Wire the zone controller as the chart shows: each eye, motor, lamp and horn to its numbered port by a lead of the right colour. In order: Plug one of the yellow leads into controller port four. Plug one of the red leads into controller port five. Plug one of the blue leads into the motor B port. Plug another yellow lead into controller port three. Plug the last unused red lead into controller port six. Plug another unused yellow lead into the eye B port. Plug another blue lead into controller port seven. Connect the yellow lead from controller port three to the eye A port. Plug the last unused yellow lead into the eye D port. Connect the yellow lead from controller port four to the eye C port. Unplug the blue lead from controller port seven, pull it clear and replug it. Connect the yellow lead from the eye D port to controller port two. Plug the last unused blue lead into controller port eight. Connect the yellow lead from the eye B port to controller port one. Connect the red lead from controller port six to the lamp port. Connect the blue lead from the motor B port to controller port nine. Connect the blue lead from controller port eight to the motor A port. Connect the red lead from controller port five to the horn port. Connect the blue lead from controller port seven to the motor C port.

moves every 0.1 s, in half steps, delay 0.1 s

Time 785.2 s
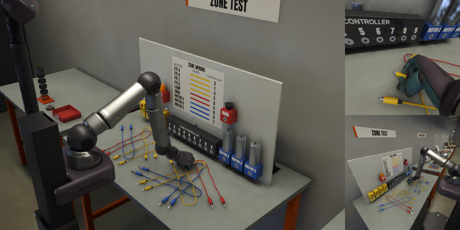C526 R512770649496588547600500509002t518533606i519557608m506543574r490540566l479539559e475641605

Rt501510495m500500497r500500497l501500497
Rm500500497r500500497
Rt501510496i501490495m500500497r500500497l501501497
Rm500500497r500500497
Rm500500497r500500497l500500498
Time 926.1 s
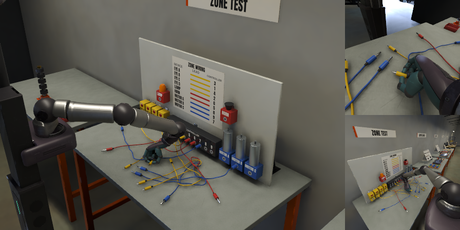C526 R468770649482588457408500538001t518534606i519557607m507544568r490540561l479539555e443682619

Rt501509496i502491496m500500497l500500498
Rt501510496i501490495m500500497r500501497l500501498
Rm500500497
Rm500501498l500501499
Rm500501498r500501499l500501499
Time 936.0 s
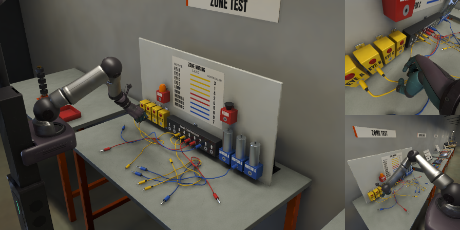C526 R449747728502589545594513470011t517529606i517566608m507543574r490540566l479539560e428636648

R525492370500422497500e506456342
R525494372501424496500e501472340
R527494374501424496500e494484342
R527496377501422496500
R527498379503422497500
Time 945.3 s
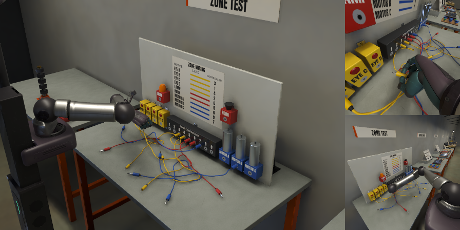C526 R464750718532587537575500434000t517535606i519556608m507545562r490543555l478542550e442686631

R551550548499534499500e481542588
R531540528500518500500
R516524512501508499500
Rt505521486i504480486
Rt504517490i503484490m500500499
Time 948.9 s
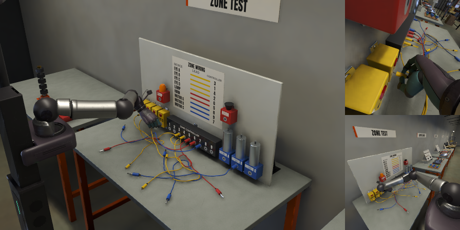C526 R473757726531592523561499421001t517534606i519556608m507545562r489543556l478542550e438690649

Rt503519488i504482487
Rt504522486i505479485
R503498503
R506496505
R509496508
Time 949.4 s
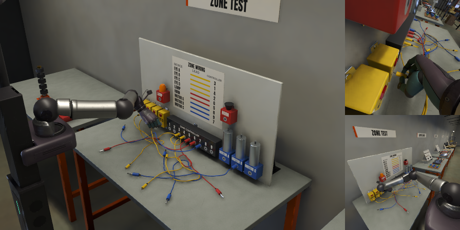C526 R473757727531592523561499421000t517535606i519556608m507545562r489543556l478542550e438690650

R512496511
R509498511
R511498512
R514498515
R516498515
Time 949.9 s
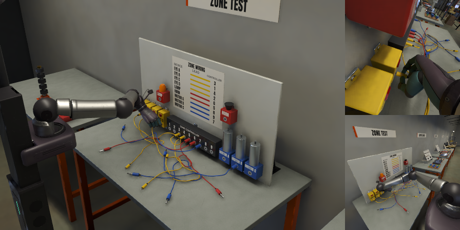C526 R474757728531592523561499421000t516535606i518556608m507545562r489543556l478542550e437690651

hold
hold
hold
hold
R500496503
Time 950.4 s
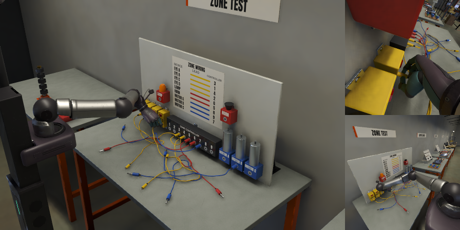C526 R475757729531592523561499420000t515536606i518556608m507545562r489543556l478542550e437690652

R493496496t504516491i504483489
R491496495t501506497i501493497
Rt500499500i500501500
R494496498t499497500i499503500
Rt499495499i499504499
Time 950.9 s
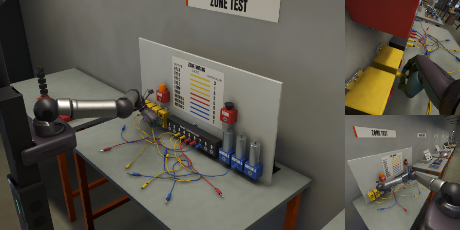C526 R475757728531592523561499421002t516534606i518558609m507545562r489543556l478542550e438690651

Ri500502499
Rt500500499
Rt500502500
hold
hold
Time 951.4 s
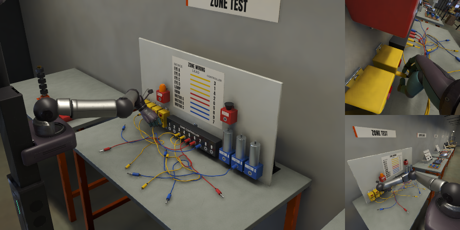C526 R474756728531592523561499421006t515532605i518561608m507545562r489543556l478542550e438690651

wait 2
R498494493
R491476474501496501500i500501500m500500501
R487458446503488503500t502500501i500502500m500499505r500500503l501498503e523480426
R495452407504476504500m500498507r500498506l501498506e531470372
R506456376505462507500t501494501i499506500m500498507r501498507l500498504e527470326
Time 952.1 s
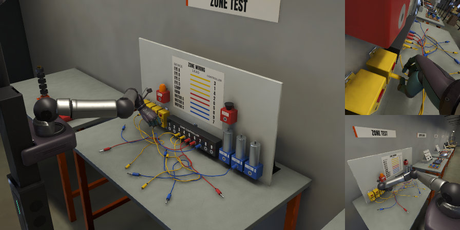C526 R473751722529592526565501424006t516532606i518563608m507543567r489542559l478540553e441687641

R517468355506452511500t499484502i497517501m499500506l501498503
R522478346506444514500t499482510i497524514m499501504r500500502l501498503
R523490341506440514500t499481516i498521517m500501503r500500502e466470274
R526498341504438514500t500485514e442474280
R526506344504438514500t500491507m500500501l500501501e425480299
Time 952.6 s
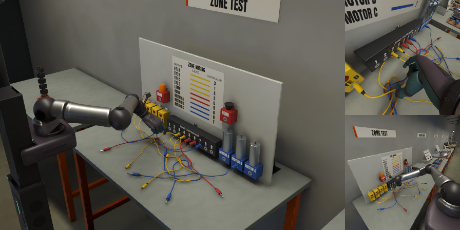C526 R477748688505593537590511459047t515505623i515591625m506544574r490541565l479538558e438680596

R527512347504440514500r500499501e413482324
R526522357502444513500l500501501e415486358
R524526368501452511500
R521534393499464507500
R515538417499476504500t499500500e457510449
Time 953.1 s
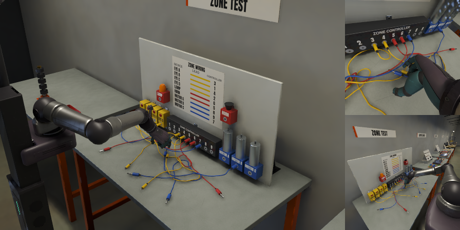C526 R482752662485592536598520490048t516504624i515591626m506543574r490540566l479539559e422676567

R507530450e476516473
hold
hold
R499502499
hold
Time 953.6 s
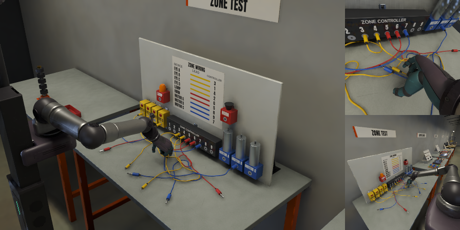C526 R483757656482592535598521496048t515504624i515591626m506543574r490540566l479539559e419678564

hold
R497500500
R499502501
R505508507
R511516512
R511522512
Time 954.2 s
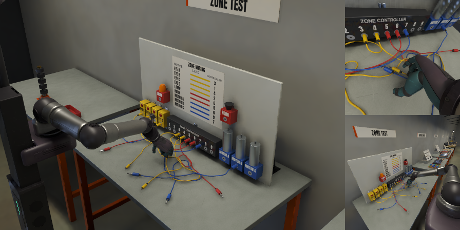C526 R484758656482592535598521496048t515504624i515591626m506543574r490540566l479539559e420679565

R505528507
R500530503
R496528502
R485518505
R472510507e494516495
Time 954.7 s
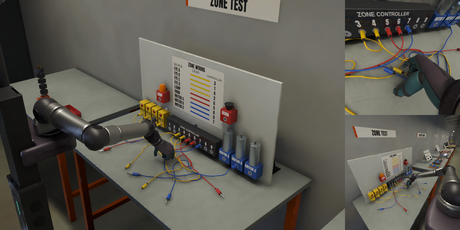C526 R484764658482592535598521496048t515504624i515591626m506543574r490540566l479539559e422682567

R462504509
R457504512i500498500
R454502513i500496500
R454502513
R455502511i500496500
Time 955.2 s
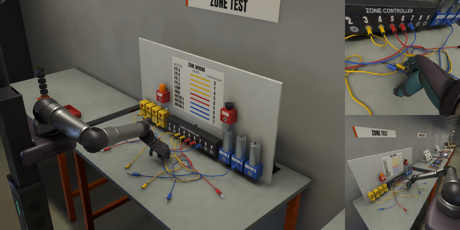C526 R477764660483592535598520496049t515504624i515592625m506543574r490540566l479539559e420684565

R454502513
R457502512i500497500e494510495
R457502512
R457502512
R458500514
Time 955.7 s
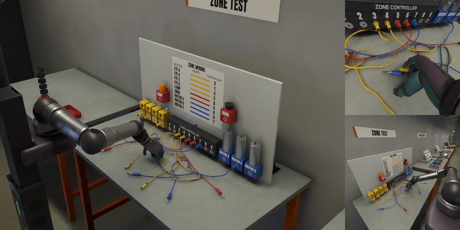C526 R469764662483592535598520496048t515504624i515590625m506543574r490540566l479539559e419685564

R458500514
R458500514i500498501
R458500514501500501500e496512496
R460502512e496512496
R461502514e499514501
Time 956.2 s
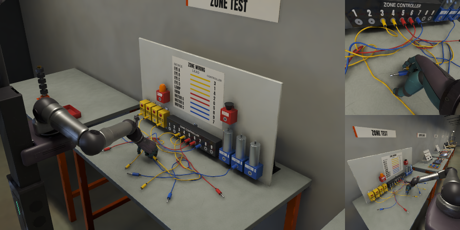C526 R461764665483592536598520496048t515504624i515590626m506543574r490540566l479539559e418687563

R461502511i499498500e497514500
R462502501
R464502489
R466502478i500499500
R467502474
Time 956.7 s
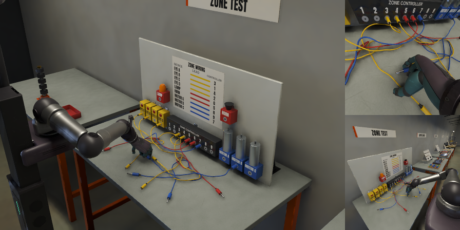C526 R454764665483592536598520496048t515504624i515590626m506543574r490540566l479539559e416688561

R469502472
R470498473e473496476
R478478480e479486481
R489456485t500501499i499497496e483472483
R505450480504494493500t502507493i501489482e470466471
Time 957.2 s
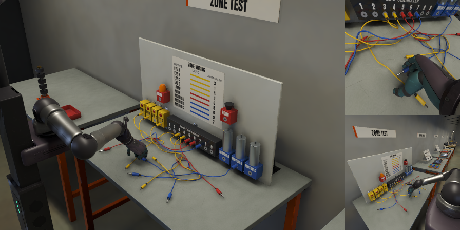C526 R449761660482592536598520496047t515504624i515588625m506543574r490540566l479539559e411686557

R521460468509490484500t501511484i501490483e449476458
R531482453516484476500t500509484i501492488e423498445
R538498445518484473500t500509489i501491497e416510447
R535508446518484476500t501510496i501495500e422510455
R530512454516486479500t501507499i501495500
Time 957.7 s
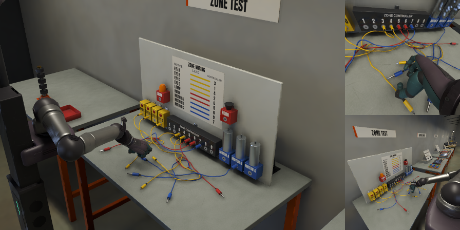C526 R455757651492590543600506507022t516520607i517571608m506543574r490540566l479539559e398684547

R519508469t500502500i500496500
R510504485
Rt501500500i500498500
R501500499501500499500t501503500
Rt500502500
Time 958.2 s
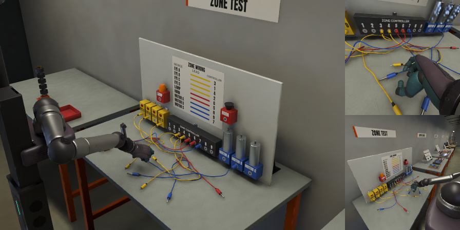C526 R458758648495588547599500511016t517524607i517567608m506543574r490540566l479539559e393684545

Rt500503499i501496499m500500499r500500499
Rt500502500i500499500m500500501r499500500
Rt500503499i500497499m500500499r500500499e510480504
R497500503t500501500i499502500m500500501r500500501e528448511
Ri500502500e542416522
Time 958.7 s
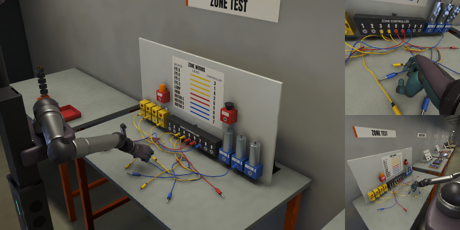C526 R459758648495588547599500511012t517528606i518565607m506543574r490540565l479539559e395681545

Re545408527
Re547410537
Re543416539
Re541422542
Re536426540
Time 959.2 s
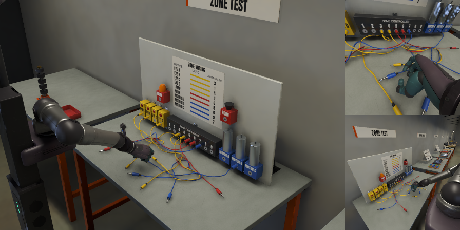C526 R458758648495588547599499511013t517527606i517567607m506543575r490540566l479539559e404663552

Re534434543
Re532438545
Re531442546
Re531444549
Re530446554
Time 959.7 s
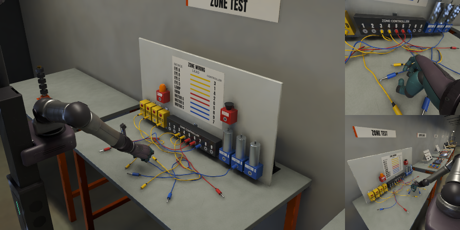C526 R458758648495588547599499511013t517527606i517567607m506543575r490540566l479539559e411651561

Re524456545
hold
hold
hold
hold
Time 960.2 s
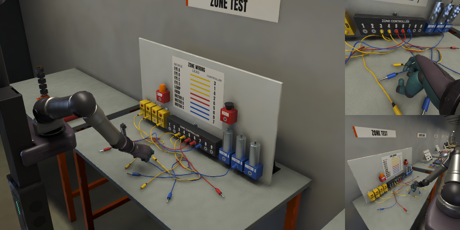C526 R459758648495588547599499511013t517527606i517567607m506543575r490540566l479539559e414645567

hold
R525494499499494501500t500501500i500499500m500500499
R551488497499486501500t501505499i501496499m500500498r500500498l500500499
R572484497500468500500t500502500i500498500m500500499r500500499l501500500
R574486499500452500500t501505498i501495498m500500498r500500498l500500498
R572488494500442500500t500498501i500501501m500500501r500500501l500500501
